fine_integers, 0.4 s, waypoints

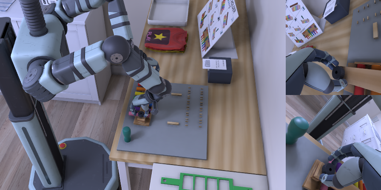R 411 -136 855, 0 0 -100, -88 47 0, 32, tips 13 17 104, 20 61 105, 5 61 106, -8 34 55. L 486 105 855, -1 0 -100, -84 -54 1, 32, tips 13 -17 105, 20 -62 105, 5 -62 105, -8 -34 55. Base. Camera 379 -1062 1908, 4 70 -71, 100 -9 -4
41071,-13636,85480,16193,-26887,61,3162,1317,1710,10439,1966,6134,10541,507,6130,10573,-836,3401,5522,48588,10531,85513,27493,-15064,-58,3238,1266,-1684,10454,1967,-6194,10528,527,-6168,10531,-836,-3374,5546,0,0,0

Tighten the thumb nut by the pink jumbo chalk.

41464,-13541,85433,14959,-27576,29,1997,1217,2211,10438,1966,5465,10542,507,5412,10489,-837,3418,5457,48697,10537,85475,26919,-16074,-96,2014,1273,-2337,10454,1968,-5521,10531,526,-5506,10533,-840,-3395,5392,-6,30,-7
